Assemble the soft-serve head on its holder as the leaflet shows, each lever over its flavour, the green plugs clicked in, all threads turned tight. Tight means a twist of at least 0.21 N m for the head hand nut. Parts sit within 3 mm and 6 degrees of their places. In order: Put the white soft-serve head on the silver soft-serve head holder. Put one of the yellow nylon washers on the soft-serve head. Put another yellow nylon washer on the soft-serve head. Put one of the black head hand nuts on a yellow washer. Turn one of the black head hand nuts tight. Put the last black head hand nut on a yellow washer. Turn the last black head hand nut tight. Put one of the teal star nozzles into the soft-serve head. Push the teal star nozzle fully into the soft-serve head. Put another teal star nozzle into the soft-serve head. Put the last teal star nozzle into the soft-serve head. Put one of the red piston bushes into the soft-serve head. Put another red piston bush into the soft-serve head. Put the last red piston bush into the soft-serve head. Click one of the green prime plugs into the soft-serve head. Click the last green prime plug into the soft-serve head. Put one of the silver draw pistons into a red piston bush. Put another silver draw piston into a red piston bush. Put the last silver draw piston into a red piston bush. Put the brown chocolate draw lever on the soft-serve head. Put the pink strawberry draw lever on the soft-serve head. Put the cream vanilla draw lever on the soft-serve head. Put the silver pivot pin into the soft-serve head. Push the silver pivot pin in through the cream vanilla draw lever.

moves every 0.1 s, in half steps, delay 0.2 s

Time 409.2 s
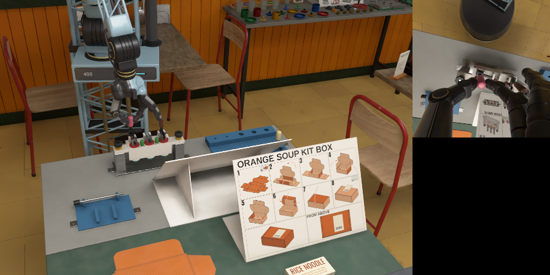C534 R441701576500600509587496550012t500481674i530595676m500516677r470595676e403541632

R498498500500506500500
R498500500498514500500
R498504500498512500500
R500508502
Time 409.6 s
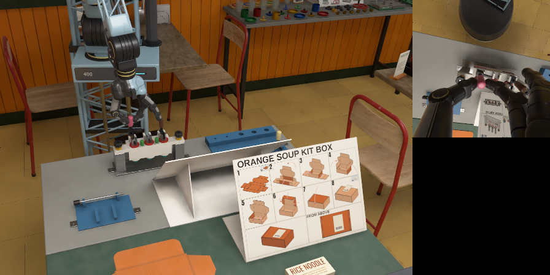C534 R440701575500600508589496544012t500481675i530595676m500516677r470595676e403541632

R500512500
R500498500
hold
hold
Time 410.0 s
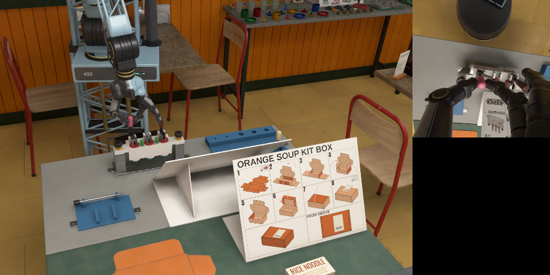C534 R440701575500600508590496543011t500481674i530595676m500516677r470595676e403541632

R500502500
hold
hold
R500498500
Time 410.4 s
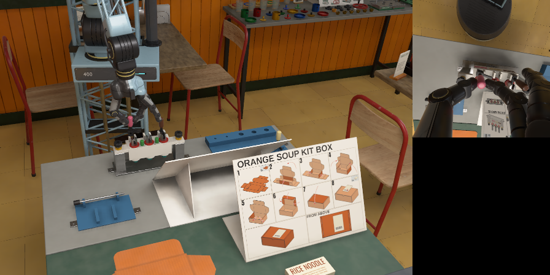C534 R440701575500600508590496543011t500481675i530595676m500516677r470595676e403541632

R500496500
R502496502500498500500
R501498504498494500500
R501504504498492500500
R500508502
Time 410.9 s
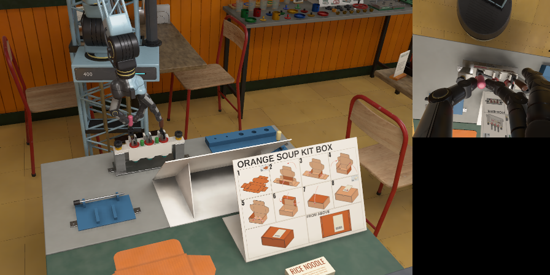C534 R441700576500600507589496545011t500481675i530595676m500516677r470595676e403541633

R498510500
R500500500
hold
hold
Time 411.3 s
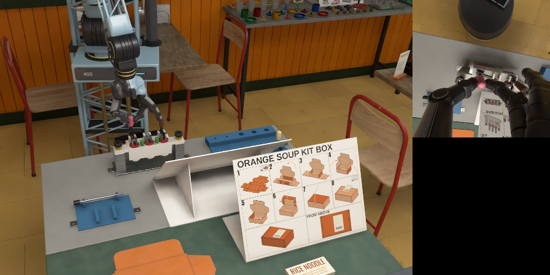C534 R441701576501600507588496547011t500481675i530595676m500516677r470595676e403541633

R498500500
hold
hold
hold
